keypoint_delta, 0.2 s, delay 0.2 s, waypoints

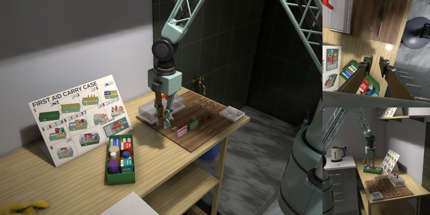R 8 683 997, -2 100 -1, 73 1 -68, 28. Camera 847, 0 52 85, 100 0 0

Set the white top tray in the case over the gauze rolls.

R595500570521499513488499490
